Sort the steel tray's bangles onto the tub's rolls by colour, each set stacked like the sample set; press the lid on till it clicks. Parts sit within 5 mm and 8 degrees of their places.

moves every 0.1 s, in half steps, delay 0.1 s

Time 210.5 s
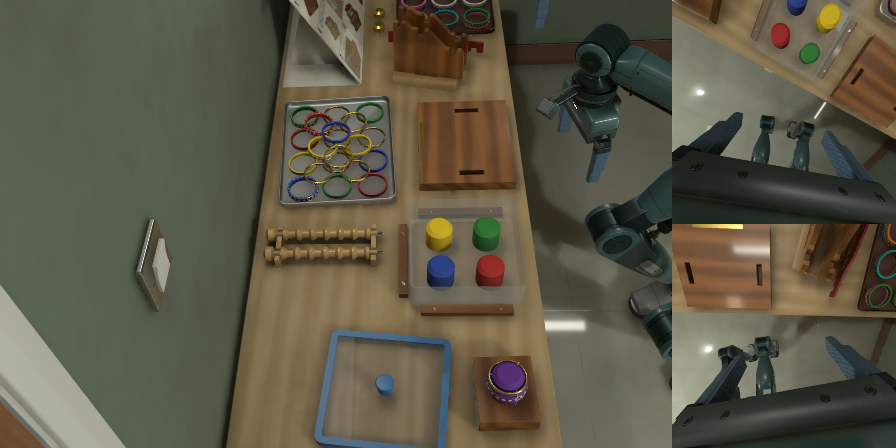C552 R578748580501600501479500598110e638696624 L581741470500600500479500598110e639699425

hold
B503500501
B512501504
B523502507
B534502511
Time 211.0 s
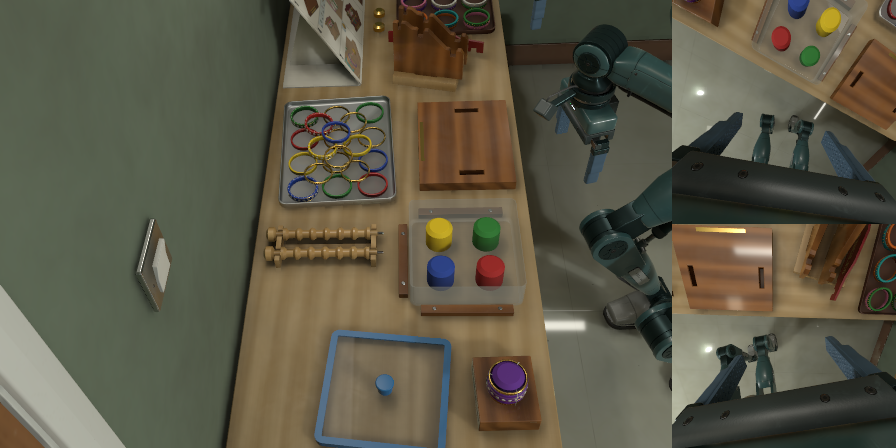C552 R574748578500600501479500598110e636696623 L578740468499600500479500598110e638699424

B544503514
B552504517
B558504519
B561505520
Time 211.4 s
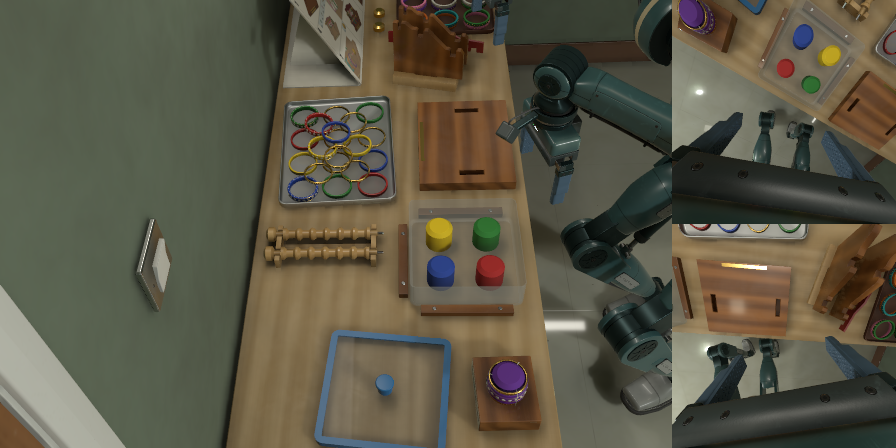C552 R551748567501600501474500597110e614696615 L561741457499600500474500597110e624699416

B563505520
B564505521
B562505520
B557505519
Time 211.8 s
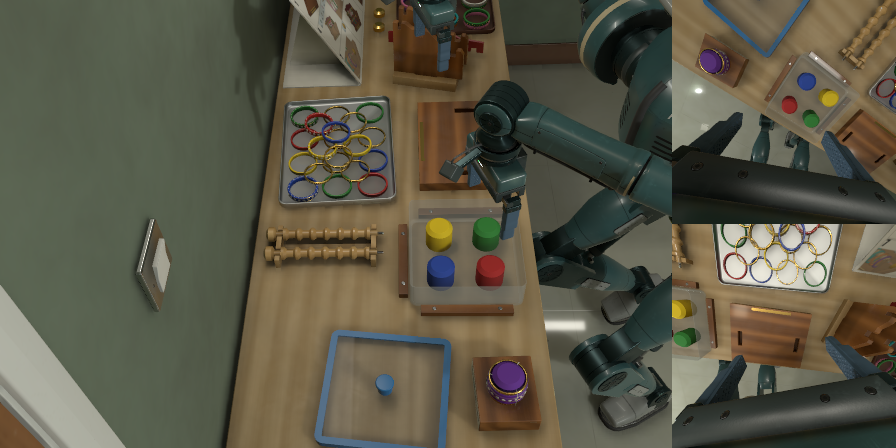C552 R521748549501600501468500595110e581696601 L537741440500600500468500595110e604699404

B550504517
B544503514
B534502511
B524501508
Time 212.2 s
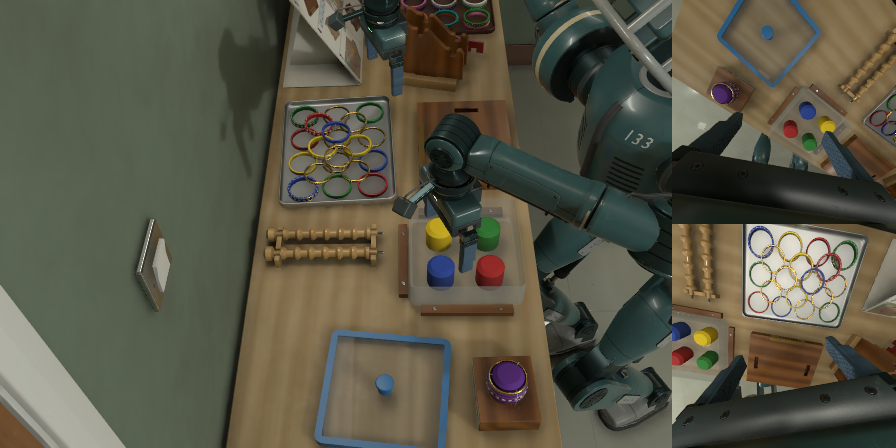C552 R499748534501600501463500593110e554696589 L520741426500600500464500593110e587699393

B512501504
hold
hold
hold
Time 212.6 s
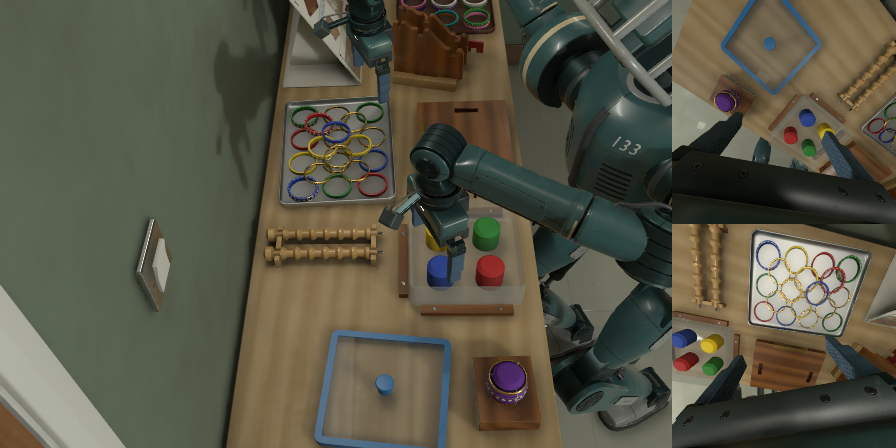C552 R495748531501600501462499593110e547696585 L517741423500600500463500593110e583699389

hold
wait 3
R499500502
R495502504501500503500
R491502509502500505500
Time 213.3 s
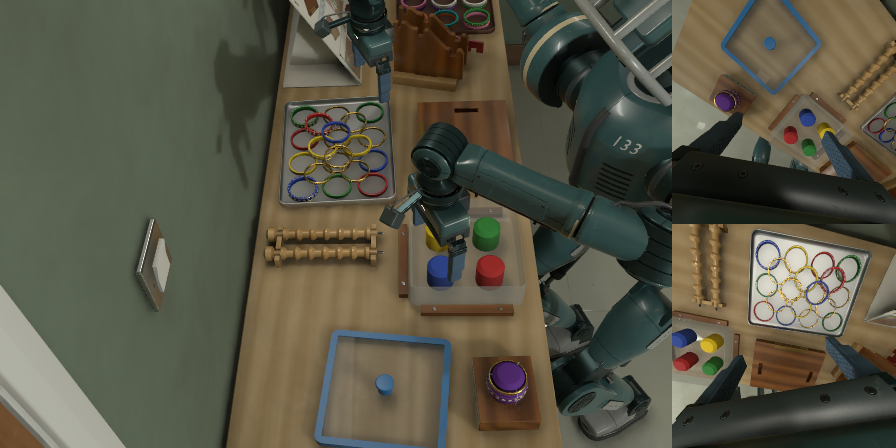C552 R495748531501600501462500593110e547696585 L517741423500600500463500593110e583699389

R486504513502500508500
R480504516503500511500
R475506521504500514500
R473506524505500516500
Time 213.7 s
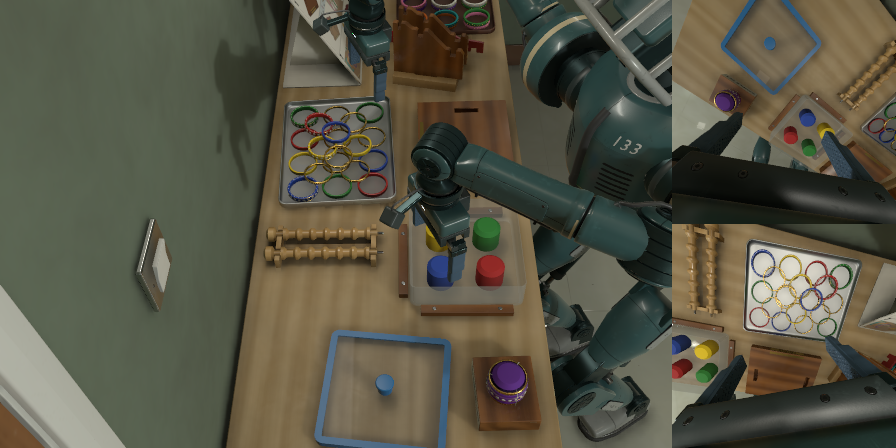C552 R492749534495600502462496593110e548697586 L517741423500600500463500593110e583699389

R469504528503500520500
R464504533505500521500
R461504533507498524500
R457504536508498527500
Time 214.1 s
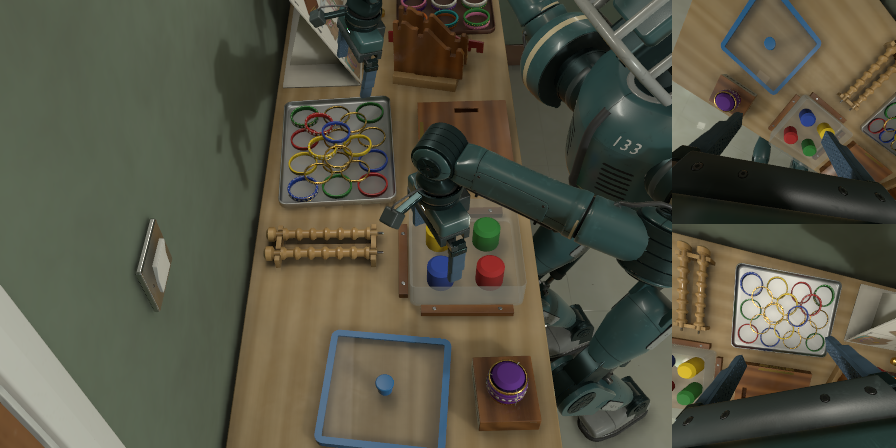C552 R485750540481598506464488592110e549699589 L517741424500600500463500593110e583699389

R455502537508496527500
R454498539509494530500
R452496538510494533500
R453494536511492534500
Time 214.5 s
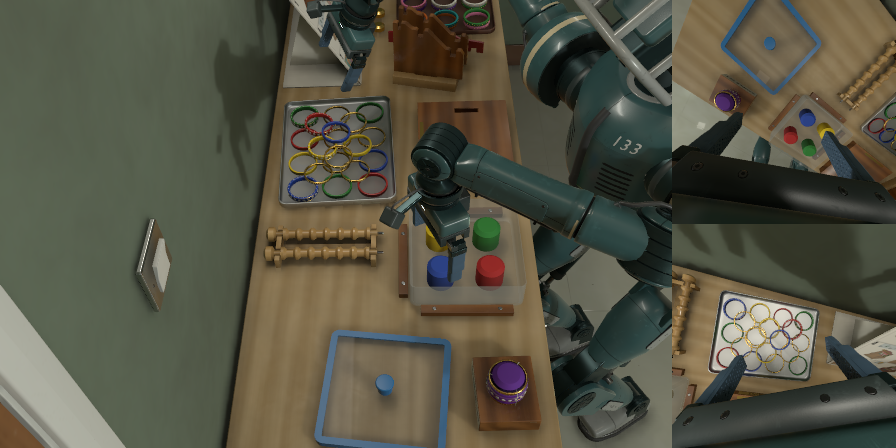C552 R475750548460591510464474590110e552703594 L517741423500600500463500593110e583699389

R452490533512490536500
R452486529512488536500
R456482522514486537500
R457478515516482538500
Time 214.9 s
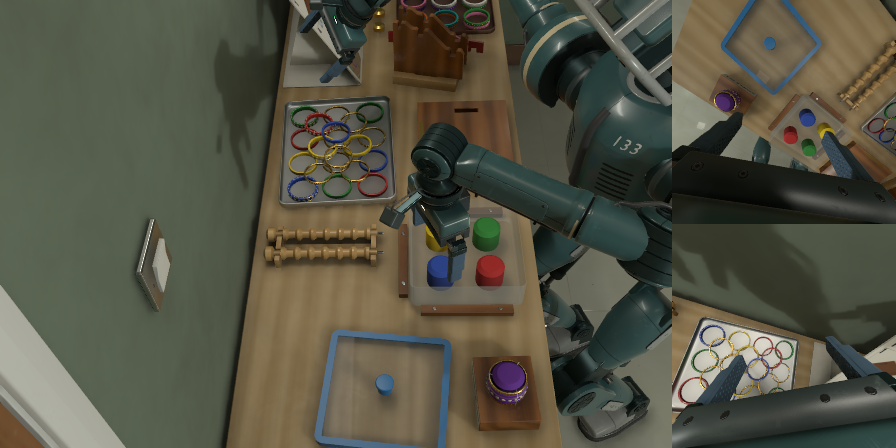C552 R464748555437576513467458584110e554709600 L517741423500600500463500593110e583699389

R460476506516480538500
R465470497514480542500e507538520
R468462487513478543500e507542520
R471446477508474548500e508542518
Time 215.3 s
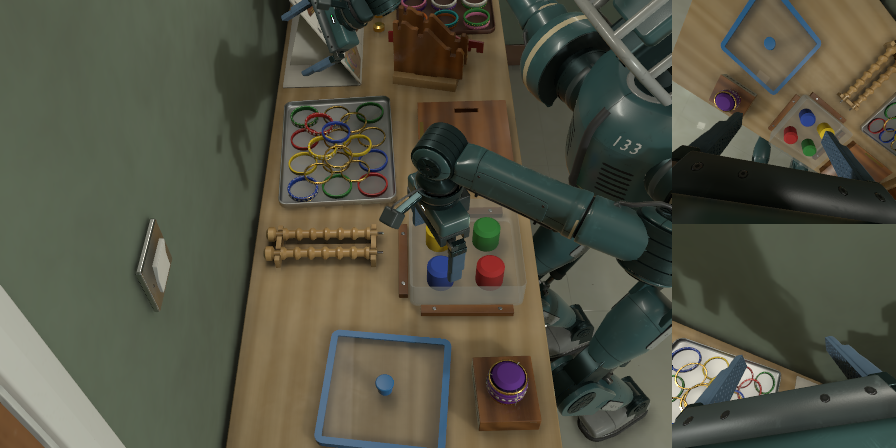C552 R454741556413548508472437572110e556720605 L517741423500600500463500593110e583699389

R472426471498472554500e508548518
R479400463484468558500e506548515
R488392464476464556500e505546512
R496402466480462548500e501548510
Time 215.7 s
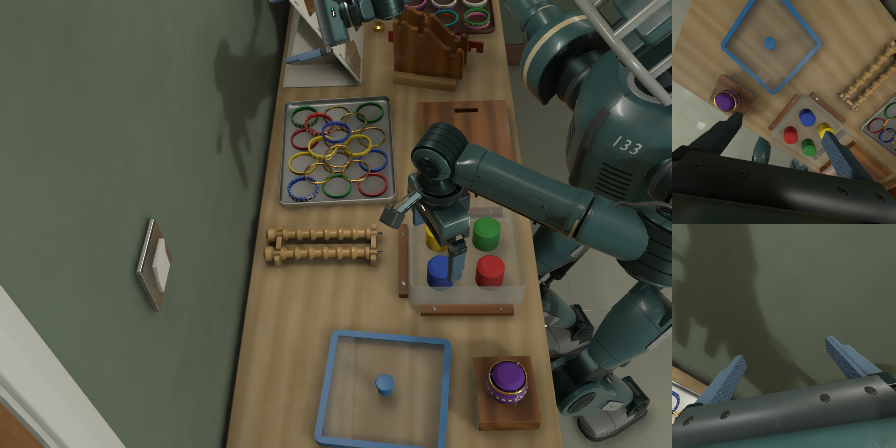C552 R449726550402515489482431570110e557727608 L517741423500600500463500593110e583699389

R498432470493462542500e494550506
R496468470508466536500e487550502
R493494467519470531500e479548497
R492512457526470528500e472550489
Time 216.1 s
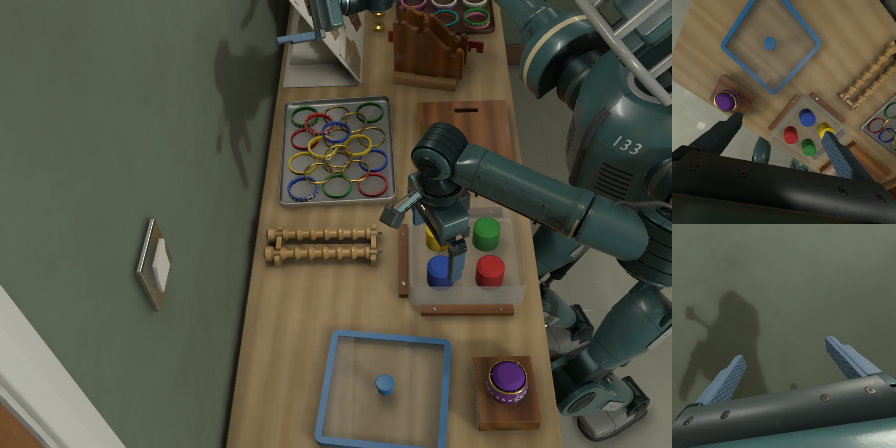C552 R449711543409483461484429569110e556737609 L517741424500600500463500593110e583699389

R496522445530470528500e467542484 Le500500500
R501528432534468530500e462534482
R509532416538464530500e456526476
R513544409541464529500e455516473
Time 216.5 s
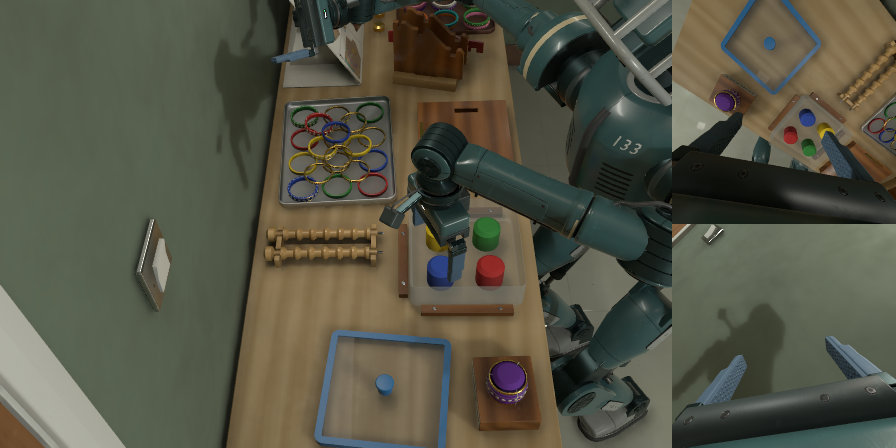C552 R448715531426476437488413547110e550746606 L517741424500600500463500593110e583699389

R519546410541464529500e456508472
R527550410544462528500e456500469
R532558413548460529500e456498464
R534560421548460529500e457488465
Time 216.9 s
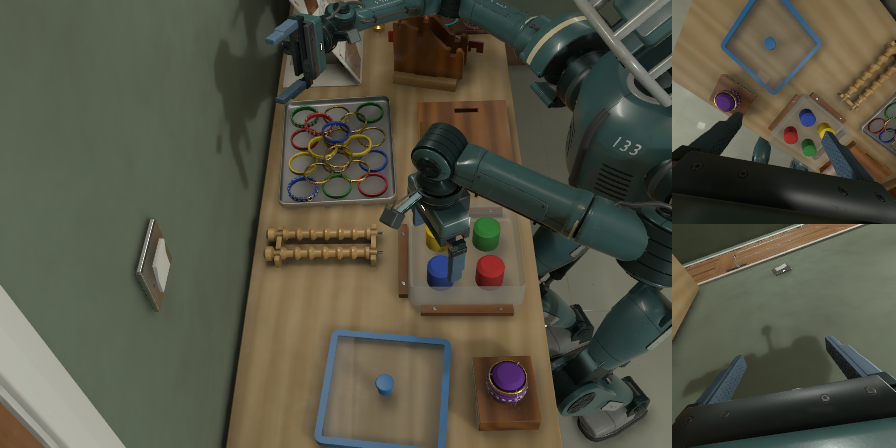C552 R452726511453487413500401514110e540748599 L517741423500600500463500593110e583700389

R536564431549460527500e458480464
R534562446551462528500e464474466
R533564461552464526500e468464467 Le502496501
R529562477553464524500e473460467
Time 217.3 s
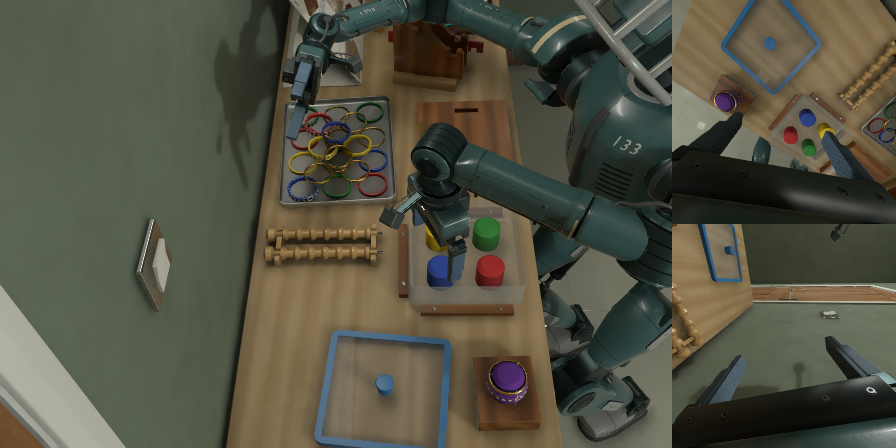C552 R460740496481516403523405480110e531745592 L517741423500600500463500593110e583699389

R522556494554466523500e474458465
R516552509554470523500e477454467
R510544524553474520500e484450471
R503534536550476516500e491454475
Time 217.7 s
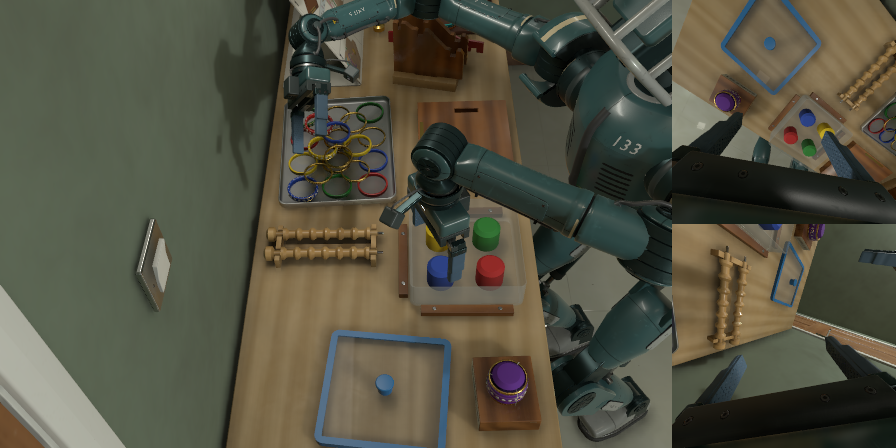C552 R465753494500552415548425454110e525735585 L517741423500600500463500593110e583699390

R500524546551478514500e492452473
R497516555551482512500e496452475
R494504561547486510500e501452478
R494496565544488508500e503456481
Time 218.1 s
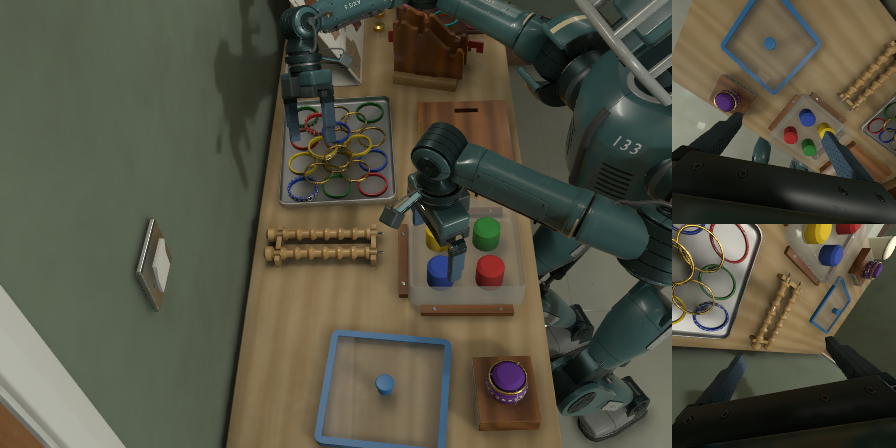C552 R465758504504581441564452439110e524725579 L517741423500600500463500593110e583699390

R494488565542492507500e505460482
R494482565539494508500e508460486
R496478562536496506500e509464487
R497476555530498503500e509466487
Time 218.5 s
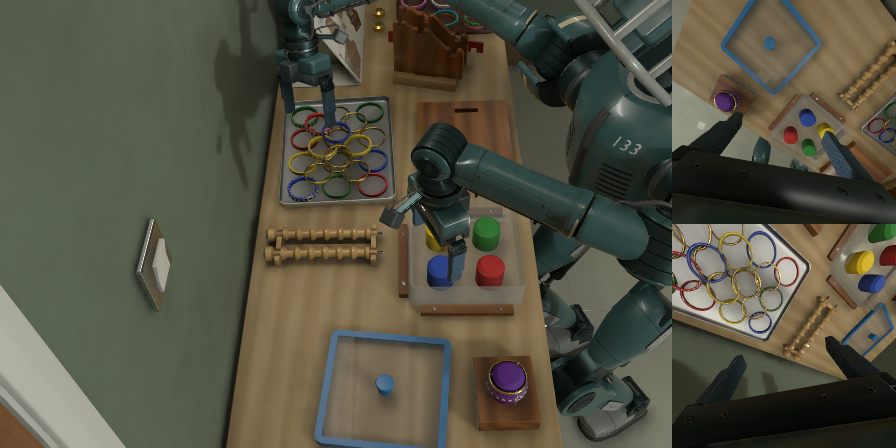C552 R464755520502596473571480432110e526714575 L517741423500600500463500593110e583699390

R499476552527500501500
R500476546524502502500
R501478539520502502500
R502480530515500501500e508480493
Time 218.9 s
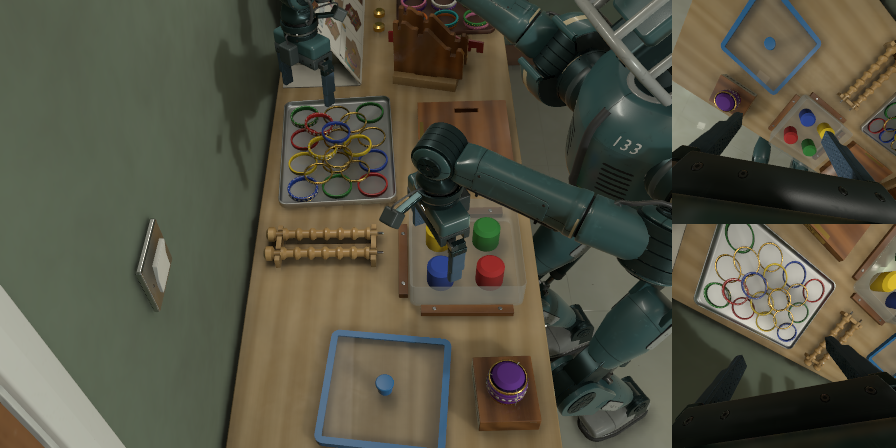C552 R464750530501600490571493430110e527710574 L517741424500600500463500593110e583699390

R501486523511500501500
R500490516507502499500
R500494509504500500500
hold
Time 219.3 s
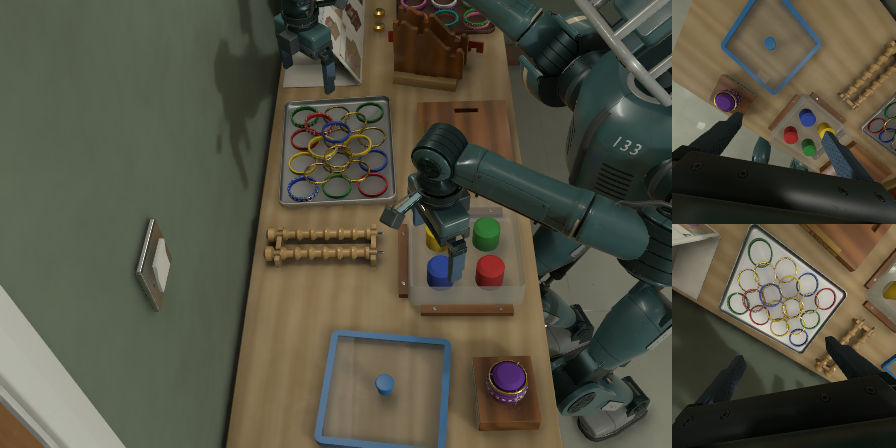C552 R464747536500600499570499429110e528707573 L517741423500600500463500593110e583699390

R501500498500500500500
hold
hold
R503510499500490500461 L514504478500496500460
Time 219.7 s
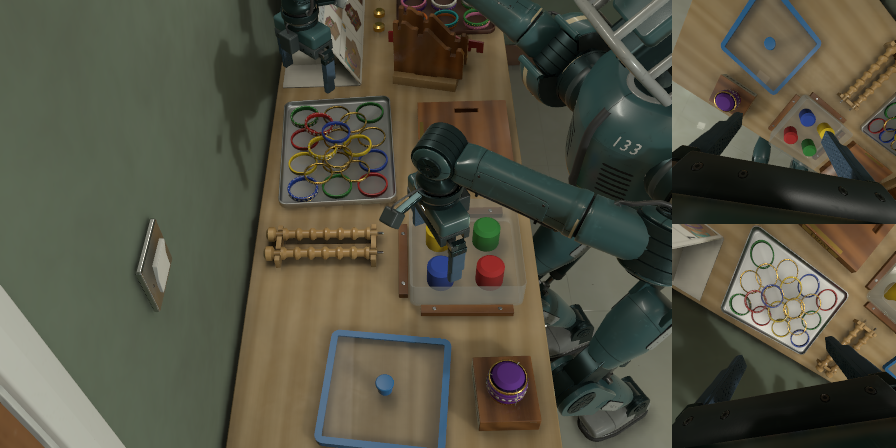C552 R464747536500600500570500429110e528707573 L517741423500600500463500593110e583699390

R505522498503480499500 L529506452500492500460
R507528499503474499500 L542508427500490500460
R507534499503470499500 L552510414500488500461
R507536499503468499500 L555510407501486498500
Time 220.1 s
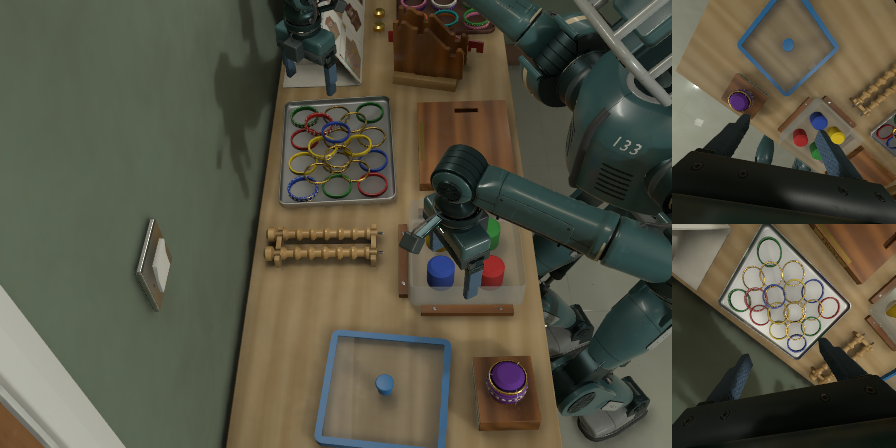C552 R465752536500600501581501441088e528708574 L524742411499600500457500590086e590700382

R508536498503468499500 L554510406501486498500e566516450
R508536498503466499500 L555512404500486500500e571516454
R508536498503466499500 L554510409498486499500
R507536499503468499500 L551510416499488497500
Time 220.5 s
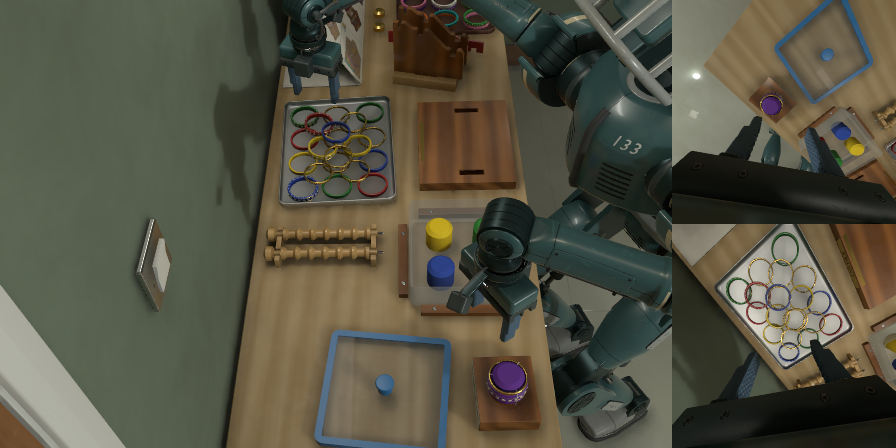C552 R467760536500600504593501464071e528711577 L537745390499600500447499585060e605705370

R507536499503468499500 L542508427501488498500
R508534498503466499500 L529506452
R508536498503466499500 L515504476498496499500
R507538499503468499500e498524512 L505500491
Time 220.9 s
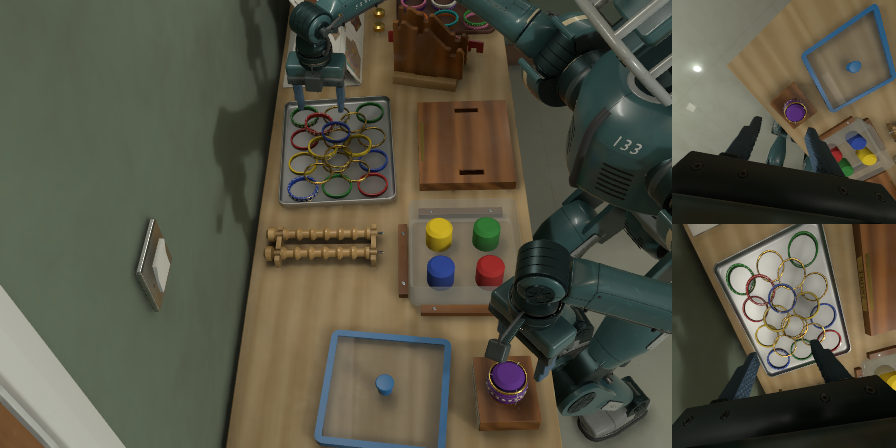C552 R469769535500600506600500493071e527715579 L545747377500600500441500581060e616710363

R507536499503468499500 L502500496
R507536499503466499500 L501500498
R508534498503466499500
R508536498503468499500
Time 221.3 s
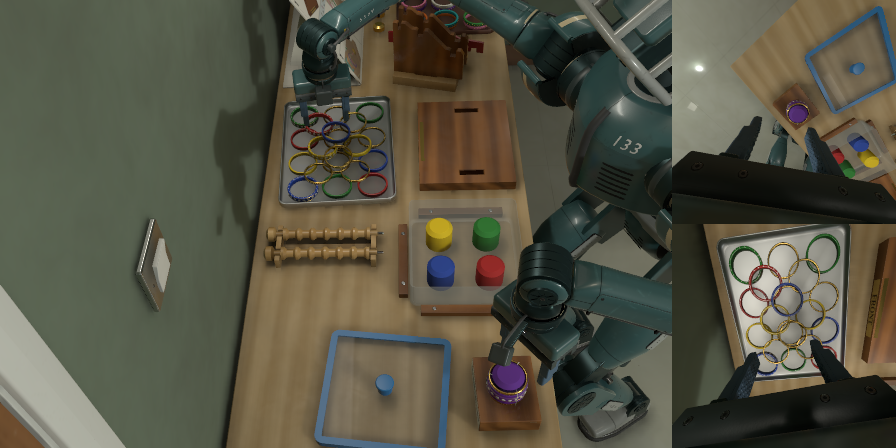C552 R470776535499600508599500515071e527719581 L545746376500600500441500581060e616710363

R507538499503468499500
R507536499503468499500
R508536498503466499500
R508536498503466499500
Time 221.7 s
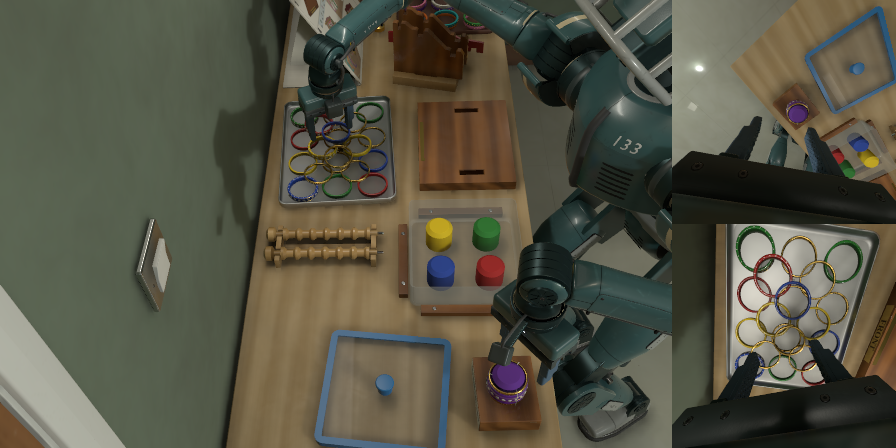C552 R472784535498600509592499540071e527722582 L545746376500600500441500581060e616710363

R507534499501468498500
R507532499503470499500
R505530498503472499500
R504520497501482498500
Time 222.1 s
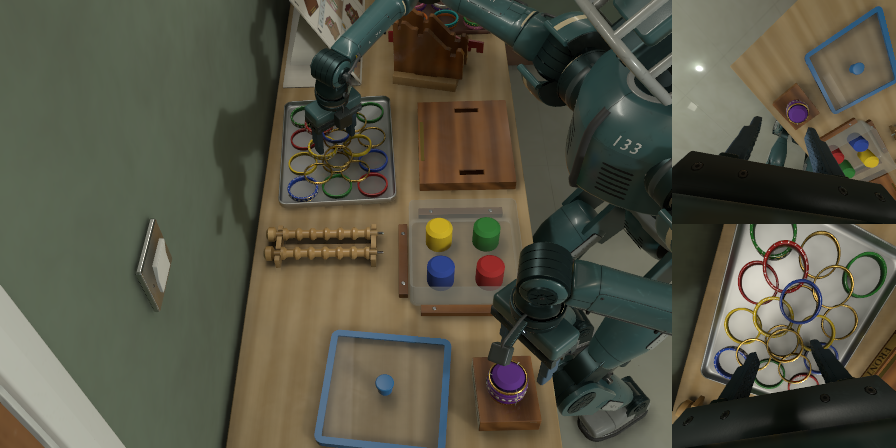C552 R474792534496599510578497563071e526726583 L545746376500600500441500581060e616710363

R503510499500492500500
R502504501500496500500
R500502500500498500500
hold
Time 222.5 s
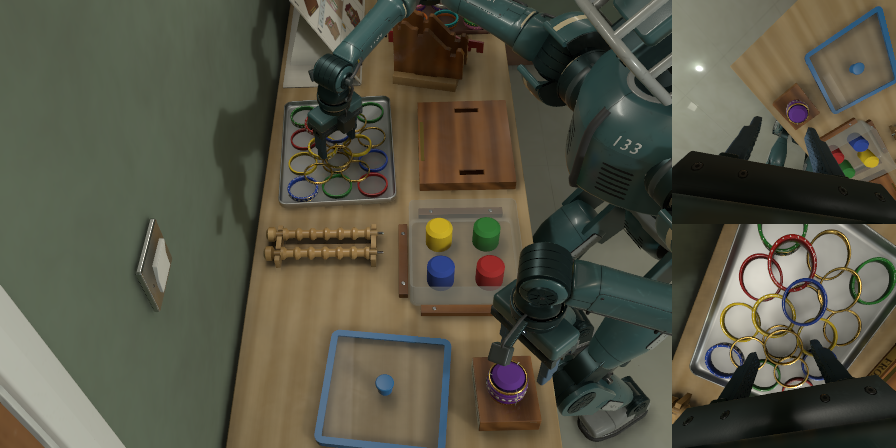C552 R474794534496599510575497566071e526726584 L545746376500600500441500581060e616710363

hold
hold
R502512496497500501500e502498501
R501526494495500502500
R501532494495500502500
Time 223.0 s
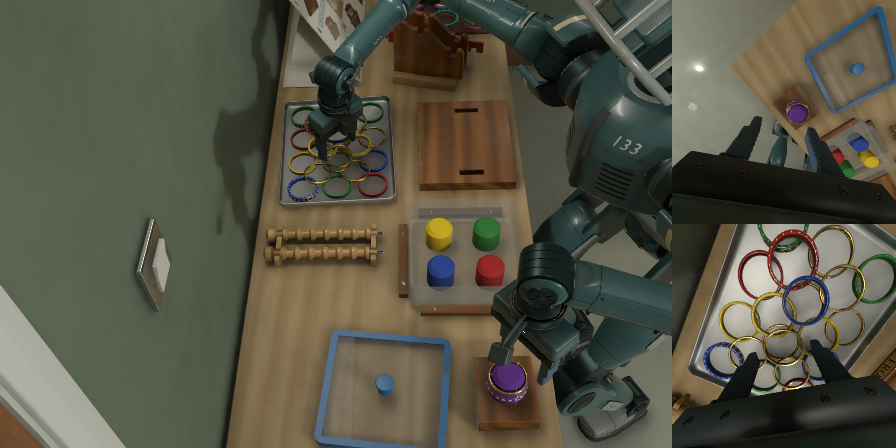C552 R474796534495600509575498566071e526726584 L545747376500600500441500581060e616710363

R501530498e497526505
R499520502
R499512502
hold
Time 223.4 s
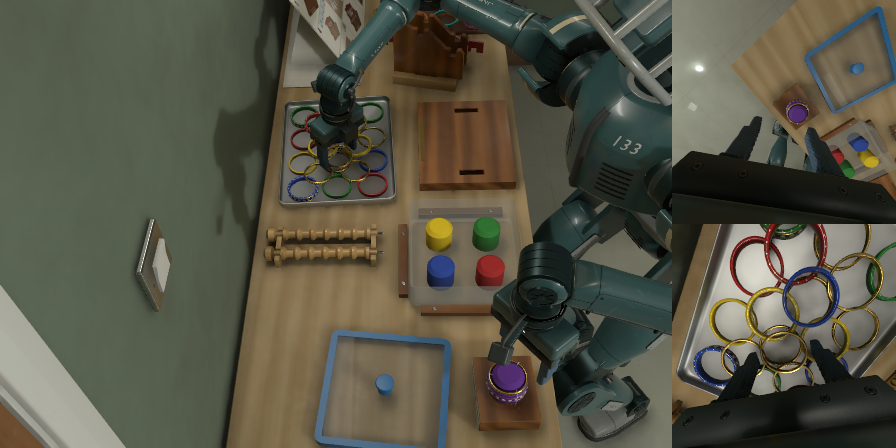C552 R474801533495600507575499566071e526730584 L545746376500600500441500581060e616710363

hold
R500500500500500500487
hold
hold
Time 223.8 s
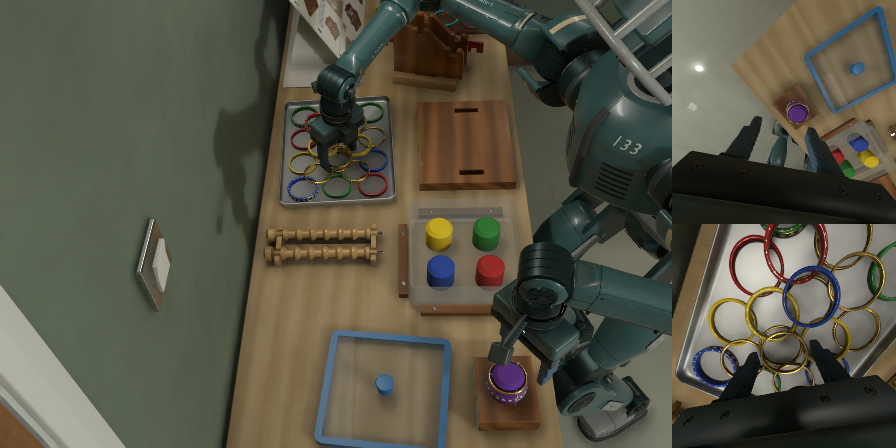C552 R475801533495600507575499566063e526730584 L545746376500600500441500581060e616710363

hold
R500496500
R505478496498500499495
R512460486
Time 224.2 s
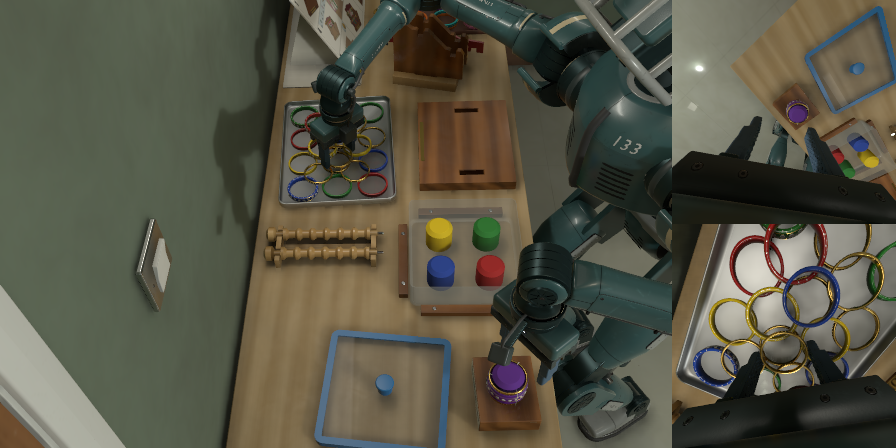C552 R475799533495600506575499566062e526730585 L545746376500600500441500581060e616710363

R533458461498500499500
R552464438499500497500
R562468429499500497500
R564474428497500496500e490476476
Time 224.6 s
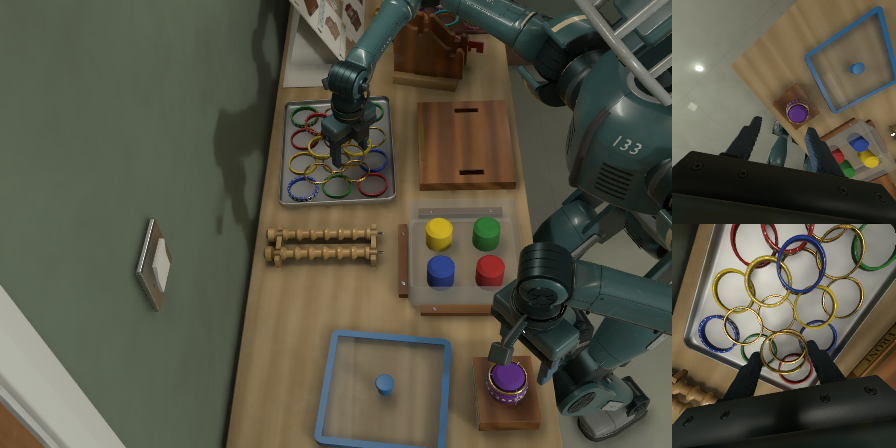C552 R483792523496600506575499566062e526727583 L545746376500600500441500581060e616710363

R564476428496500498500e489474471
R566476425496500498500e485476465
R566482425497500496500e484478459
R564488425497500496500e481480451
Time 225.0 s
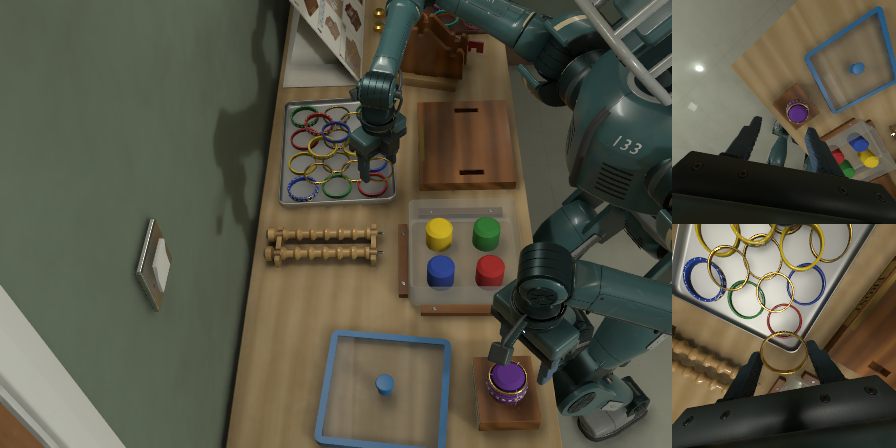C552 R499786505497600504575499566062e522721574 L545746376500600500441500581060e616710363

R566492425496500498500e481480447
R566496425496500498500e482482442
R565500424496500498500e484482434
R565502424497498496500e486482431
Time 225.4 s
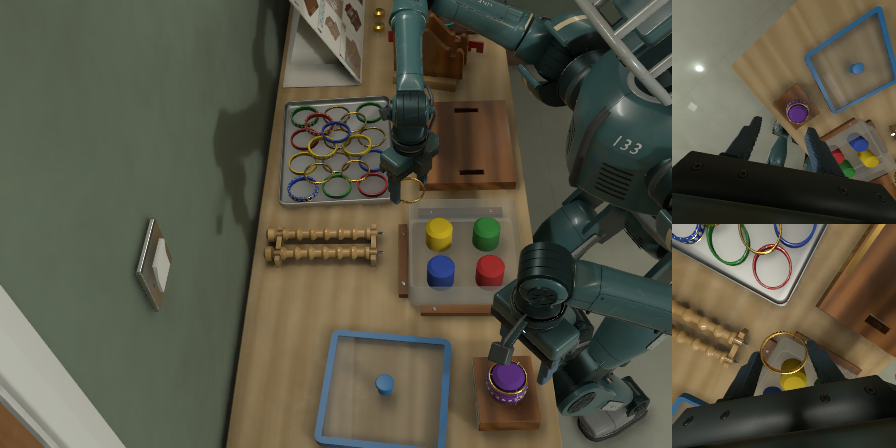C552 R514785488499600502575500566062e518716561 L545746376500600500441500581060e616710363

R559510434
R546518450496500498500
R525518471
R508514489
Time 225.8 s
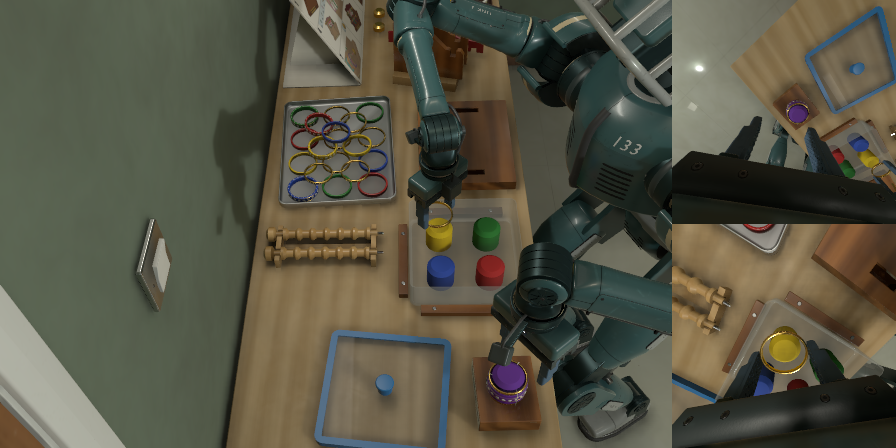C552 R524788477500600501575500566062e516715550 L545746376500600500441500581060e616710363

R501508498
R499506502
hold
hold
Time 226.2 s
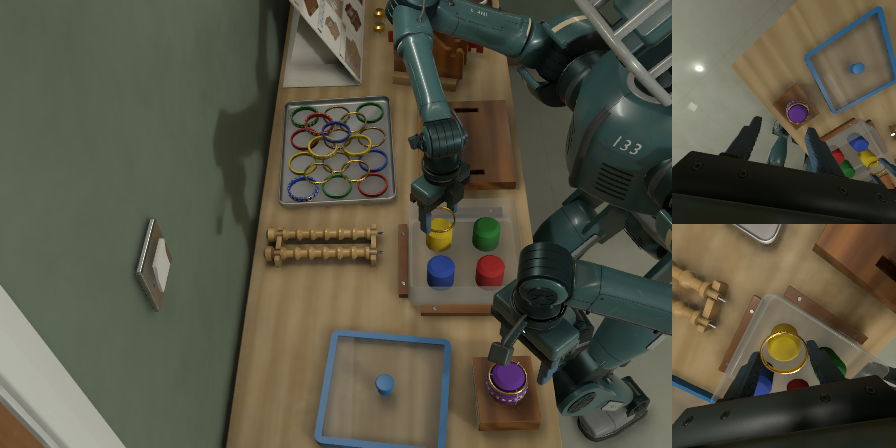C552 R524789476500600500575500566062e515716549 L545746376500600500441500581060e616710363

hold
R501516498
R501536498
R501548498
R500552500
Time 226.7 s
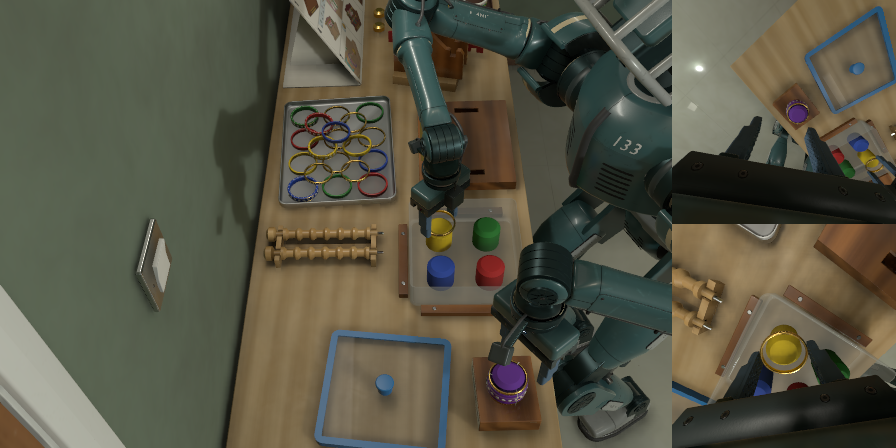C552 R524793476500600500575500566062e515718548 L545746376500600500441500581060e616710363

R500548500
R500542500e495514488
R498528499
R498512499500500500510
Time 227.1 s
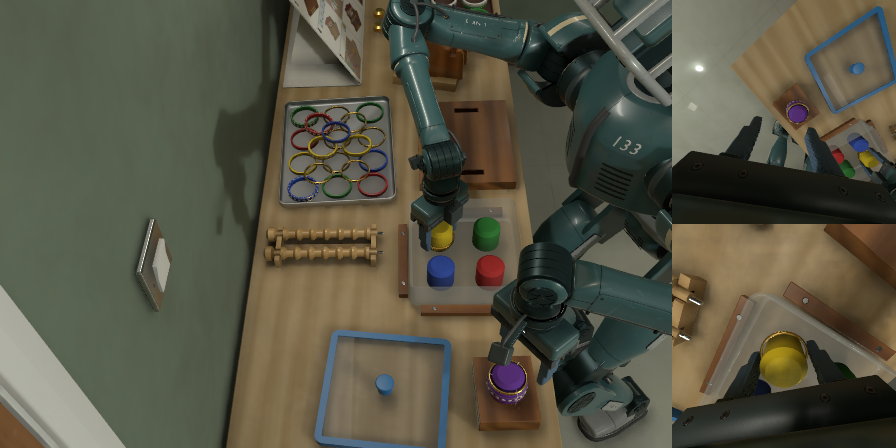C552 R524804476500600500575500566062e513722546 L545746376500600500441500581060e616710363

R500504500500500500508
hold
hold
hold
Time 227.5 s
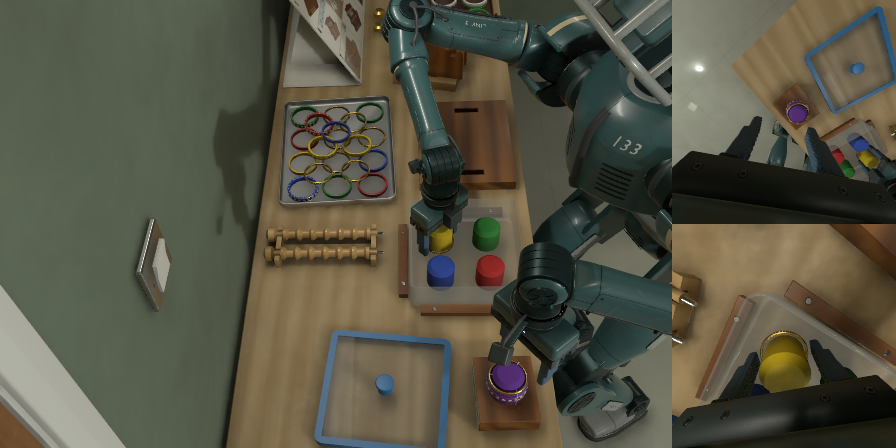C552 R524805476500600500575500566070e513723545 L545746376500600500441500581060e616710363

hold
R502474501
R501446503
R490422510
R478416524
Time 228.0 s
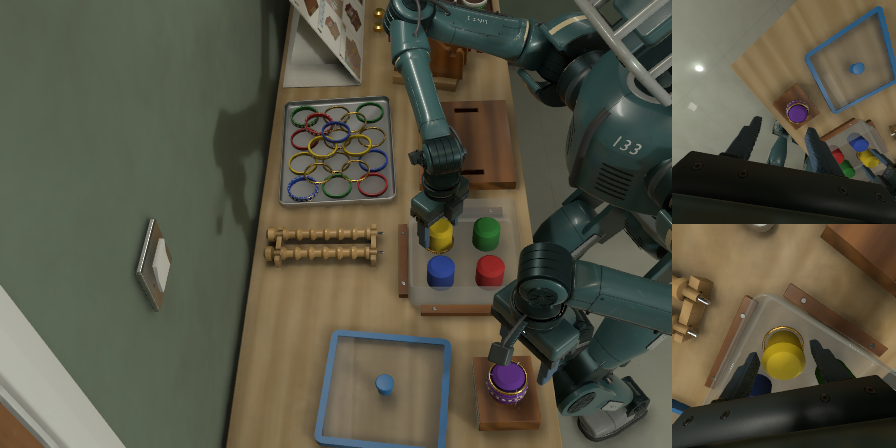C552 R524798477500600500575500566070e514720547 L545746376500600500441500581060e616710363

R457444549
R437480573e518502576
R430500582503498499500
R429504584502498501500
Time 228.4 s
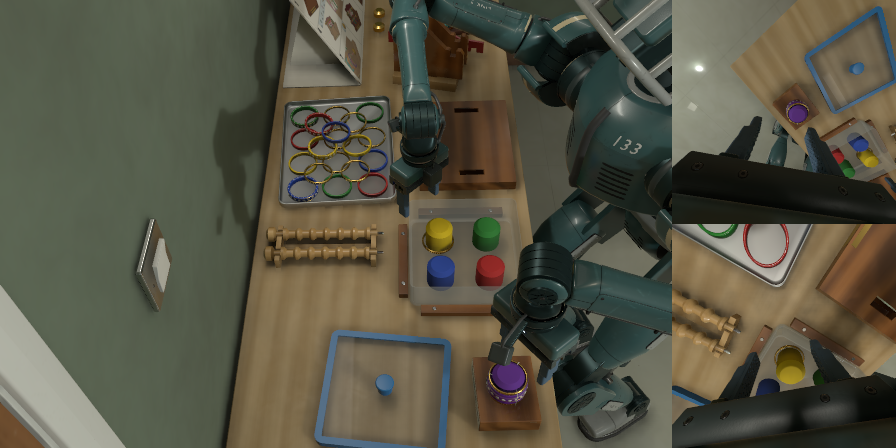C552 R511788491500600500574499567070e518718564 L545746376500600500441500581060e616710363

R430510582
R429514584502498501500
R430520582
R432526579e519520540
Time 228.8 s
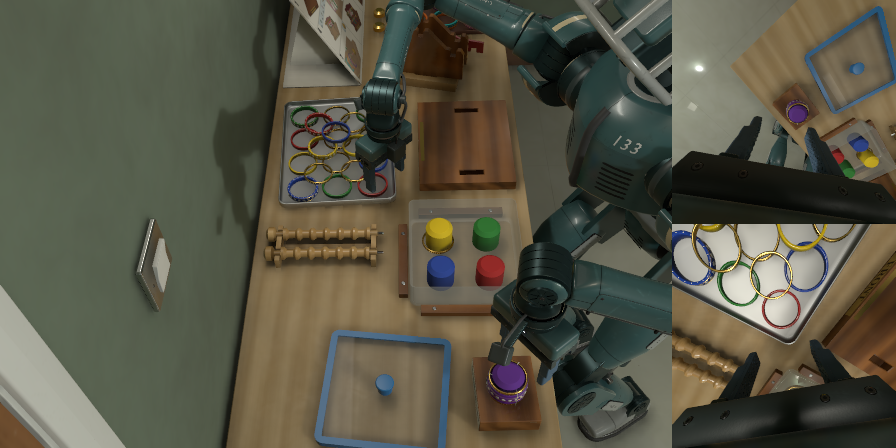C552 R498790507500600501574500568070e522723576 L545746376500600500441500581060e616710363

R437526573502500501500
R446522562
R466516541
R481508522
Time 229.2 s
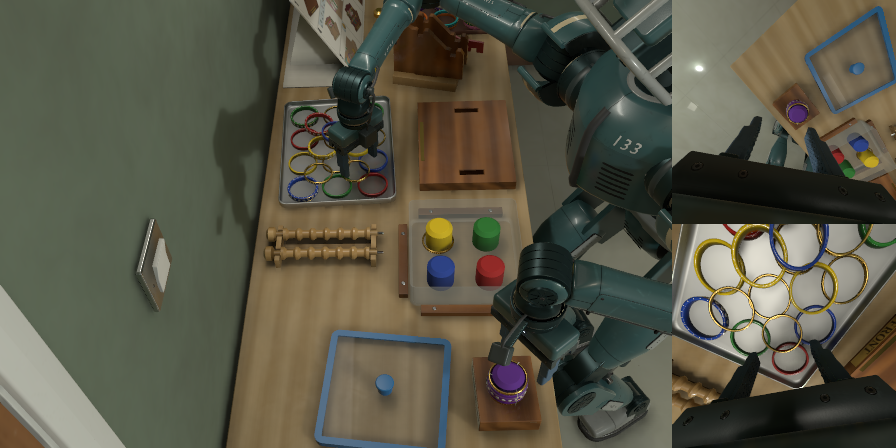C552 R485795522500600501573499568070e526728583 L545746376500600500441500581060e616710363

R491502509
hold
hold
R500500500
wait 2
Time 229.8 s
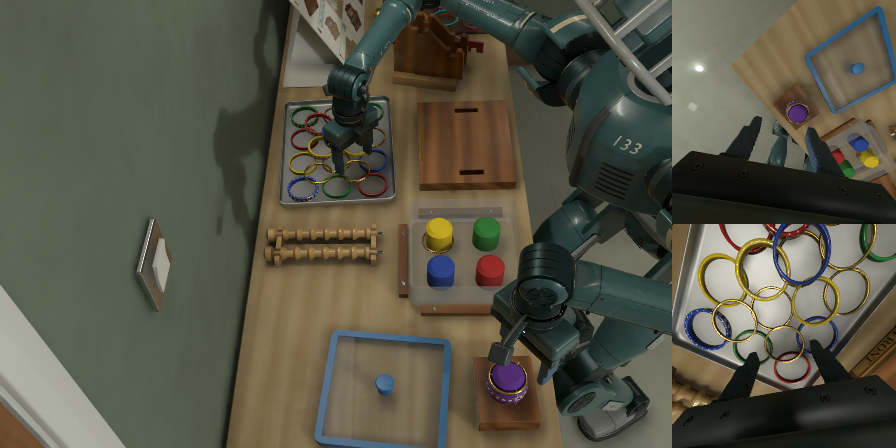C552 R483796524500600501573499568070e526729584 L545746376500600500441500581060e616710363

R501512498498500499500
R503524499497500496500
R502530501
R501528498
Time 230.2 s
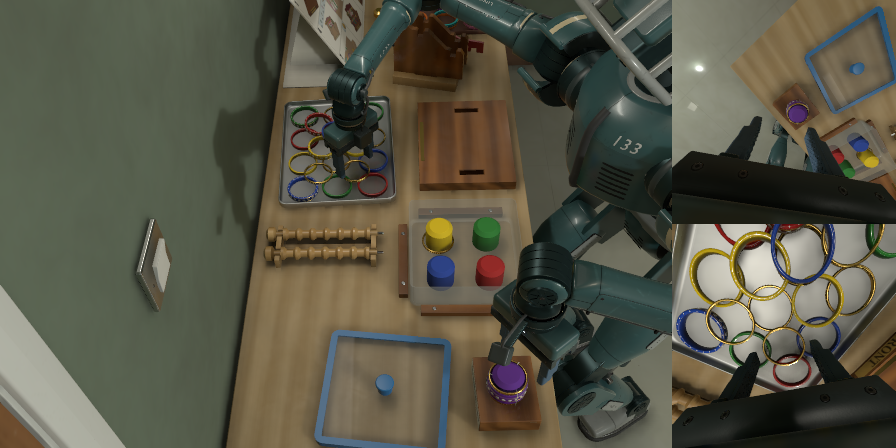C552 R484800524502600500573499568070e526730584 L545746376500600500441500581060e616710363

R501520498
R500510500
R500504500
hold
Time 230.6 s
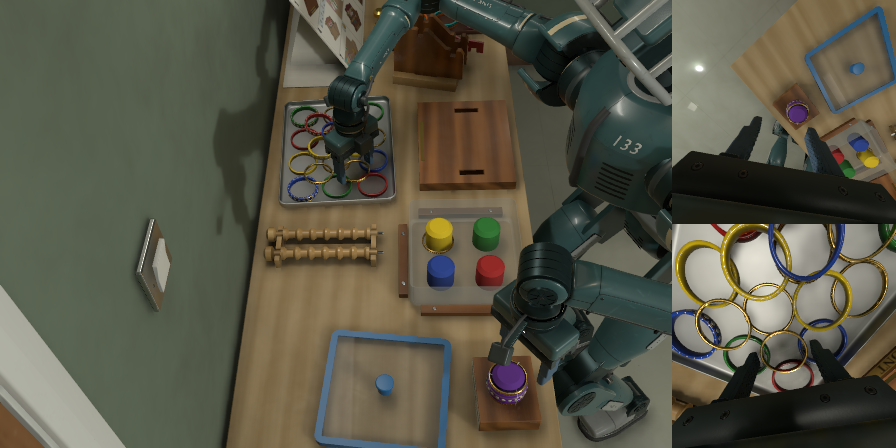C552 R484803524502600500573499568070e525731584 L545746376500600500441500581060e616710363

R500500500500500500487
hold
hold
hold
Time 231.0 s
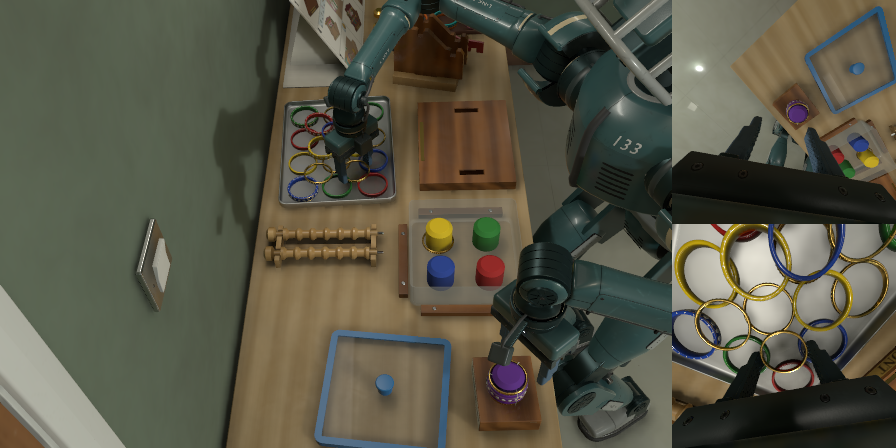C552 R484803524502600500573499568062e525731584 L545746376500600500441500581060e616710363

R500496500
R505476496
R516456488
R542454468e506476501
